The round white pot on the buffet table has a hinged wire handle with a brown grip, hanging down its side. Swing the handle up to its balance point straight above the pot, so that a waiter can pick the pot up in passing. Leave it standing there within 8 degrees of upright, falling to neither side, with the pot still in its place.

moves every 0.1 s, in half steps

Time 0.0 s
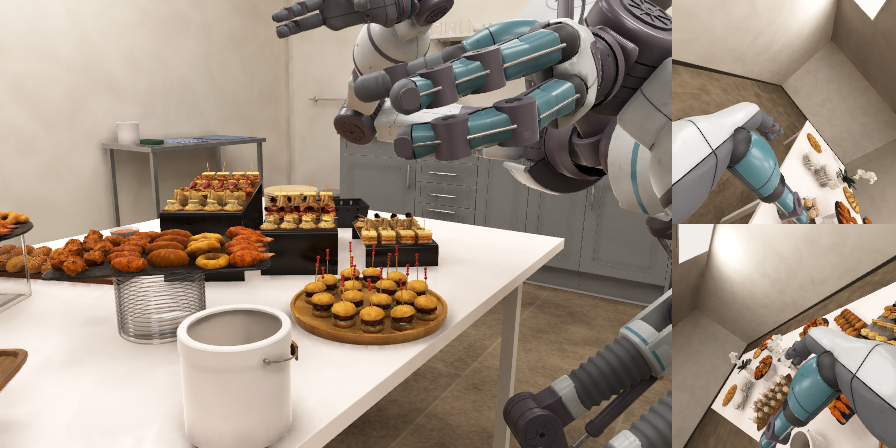C513 R495465482465525410409513539119t521486652i530630654m506630655e515510612 L512497343403521489487491599119t521513652i530370654m506370654e635557329

hold
L494506508497500498500
L485512519491502492500
L473520532486504485500
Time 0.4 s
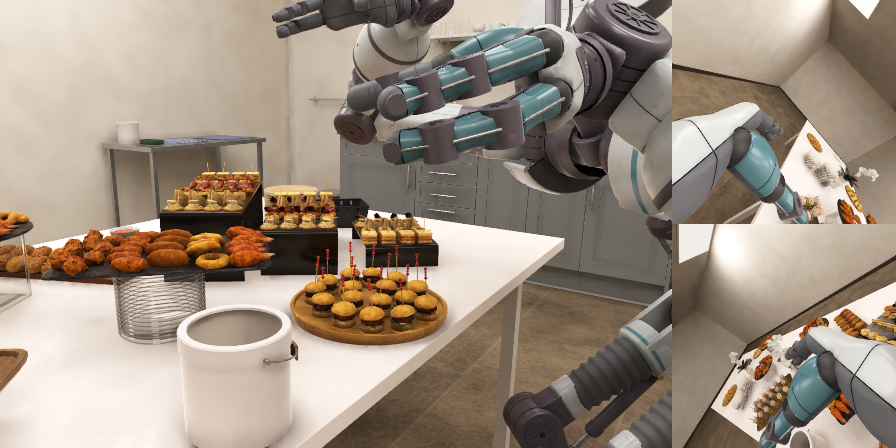C513 R495465482465525410409513539119t521486652i530630654m506630655e515510612 L509499345404524489488495599119t521513652i530370654m506370654e635554329

L465524544481506482500
L465526551479506481500
L471524545480506484500e478444490
L474524541481506485500e454506502
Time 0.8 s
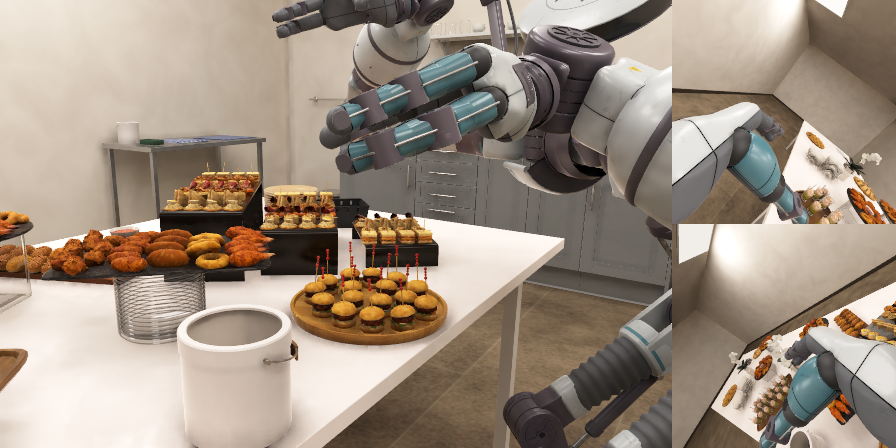C513 R495465482465525410409514539119t521486652i530630654m506630655e515510612 L503505355407534488491511599119t521514652i530370654m506370654e633539325

L470528547481506482500t500497501i500503501m500503500e426548512
L463530560476506478500t500496501i500505501m500505500
L463530571471508475500t500496501m500505500
L467532579469510474500t500496501i500505500m500505500
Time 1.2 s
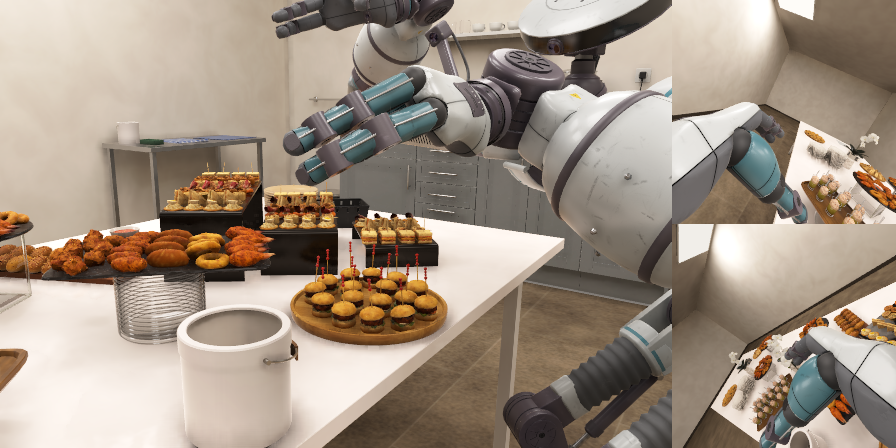C513 R494465481465525410409514539119t521486652i530630654m506630655e515510612 L497511367413546485499530596113t522509653i530376655m506375654e616548328

L471532580468510476500t500496501i500501500m500501500
L474532579470508477500t500490502i500505501m500503500e415522528
L476534581470508477500t500498500i500501500e420516527
L479536583470510477500t500497500i500503500e427512527
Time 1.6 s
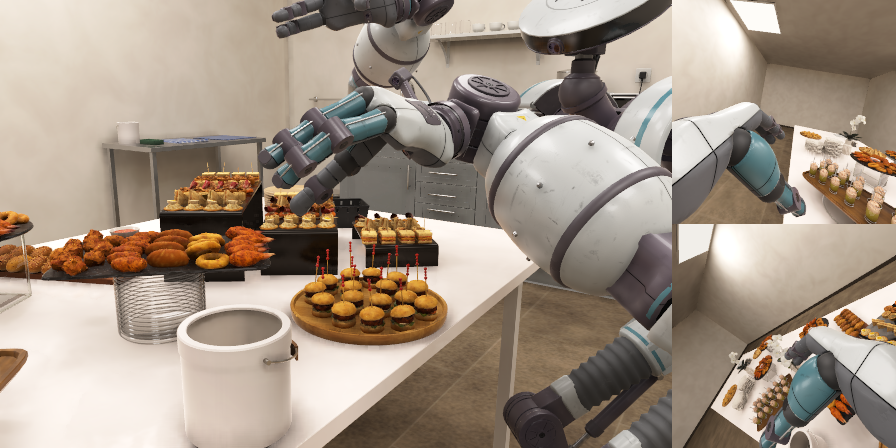C513 R495465482465525410409514539119t521486652i530630654m506630655e515510612 L492518383420556478511549586104t522503654i530380655m506378654e598554334

L483538583470510477500t500505499i500498499e428512530
L486540583470510477500t500502499e431514532
L489546582470512477500i500498500e437514534
L493552583470512477500e442540545
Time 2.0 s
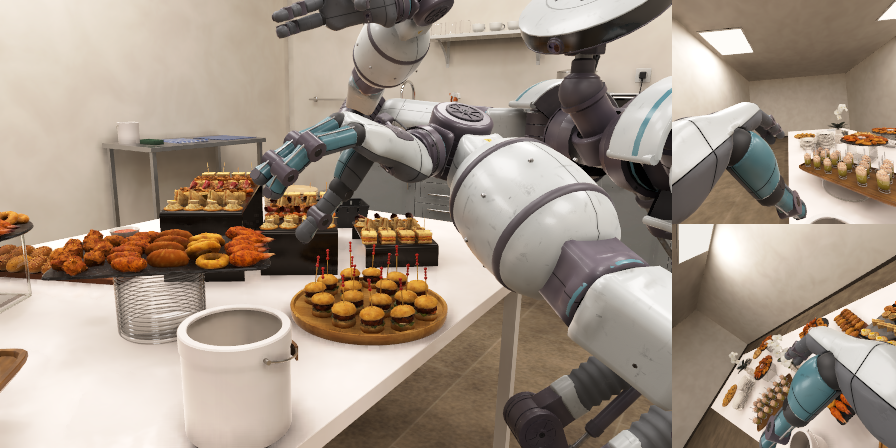C513 R495465482465525410409514539119t521486652i530630654m506630655e516510612 L490527400428563470526564573107t522505653i530378655m506378654e584556340

L497560581470512477500e448580561
L498568579473514476500i500501500e460590565
L499580572473514476500e477570550
L500588566473514479500e491542530
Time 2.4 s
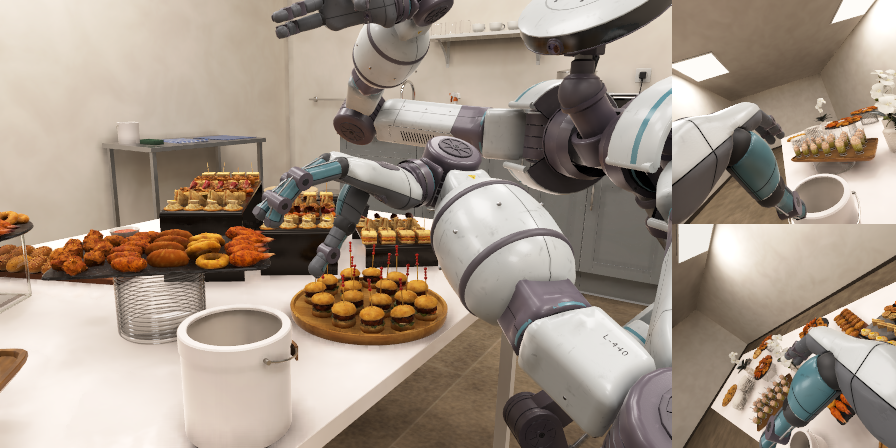C513 R494465482465525410409514539119t521486652i530630654m506630655e515510612 L490542415436567463543571556106t522505653i530379655m506378654e575571352

L504592557475514480500e500528517
L504586544481512482500e508522510
L501572530488510486500e511518505
L502554518491506492500e510514502
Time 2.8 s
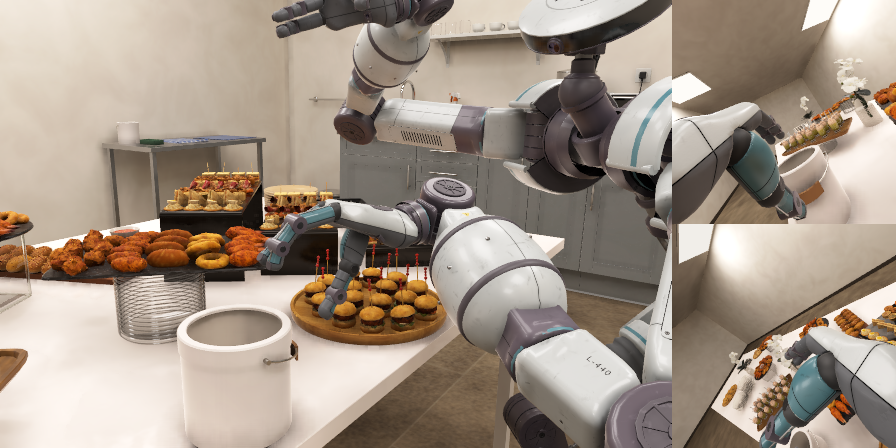C513 R495465482465525410409514539119t521486652i530630654m506630655e516510612 L491559424441569458554572542106t522505653i530379655m506378654e576576355

L502536511495504494500
L501516506
hold
hold
hold
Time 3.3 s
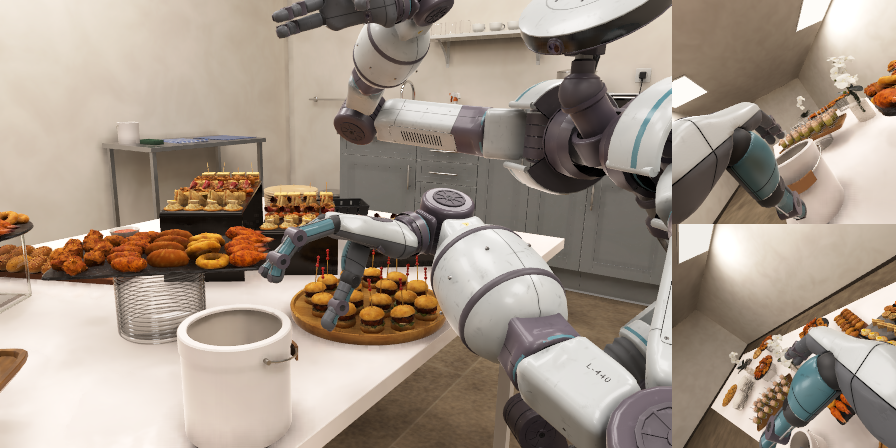C513 R495465482465525410409514539119t521486652i530630654m506630655e515510612 L491562425442569458556572540106t522505653i530379655m506378654e577578355

L491510492
L481520482
L469532471
L464534468e526494479
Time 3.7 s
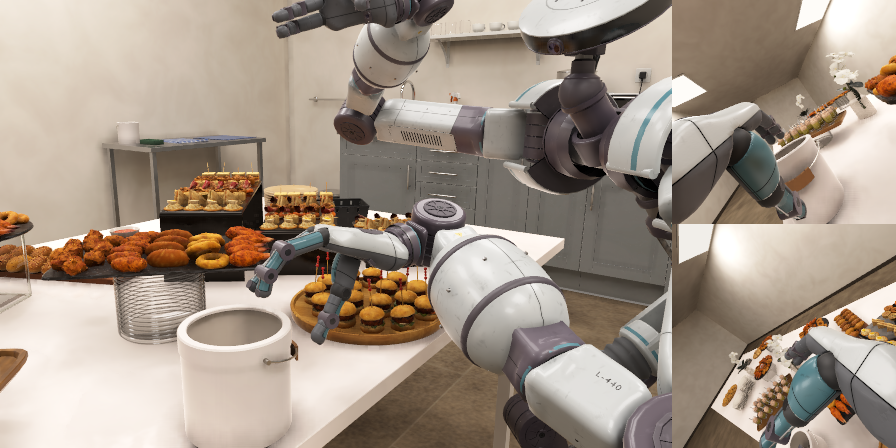C513 R495465482465525410409514539119t521486652i530630654m506630655e515510612 L486566420442570458556572541106t522505653i530379655m506378654e580578354

L461532468e521490480
L463524469502502501500
L470518477
R500500500 L478510482
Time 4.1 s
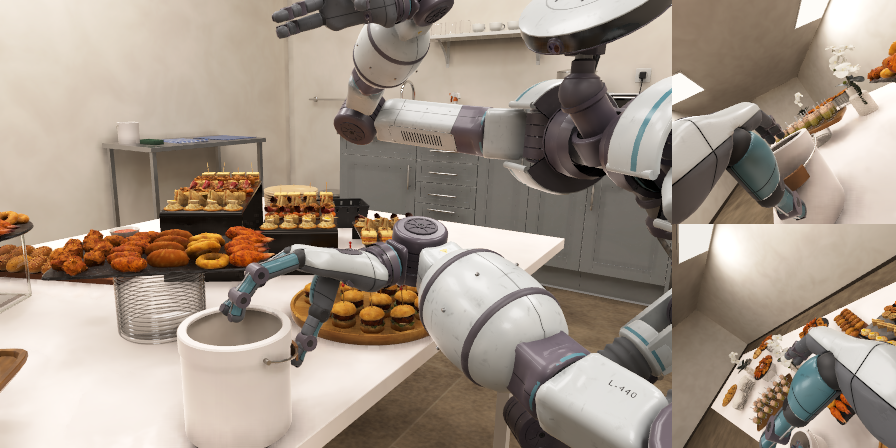C513 R495465482465525410409514539119t521486652i530630654m506630655e516510612 L479571415441570459557572541106t522505653i530379655m506378654e583577351

L486502488500500500500
L490496490
L493492495
L497488498
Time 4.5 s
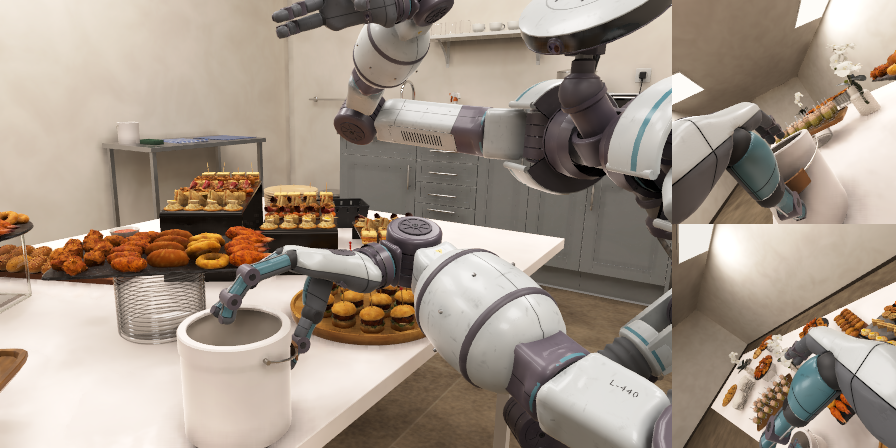C513 R495465482465525410409514539119t521486652i530630654m506630655e516510612 L477570413442570458557572541107t522506653i530379655m506378654e584576350

L502482501
L507476505
L507468507e486488500
L505460506501500498500t499499501e481484499
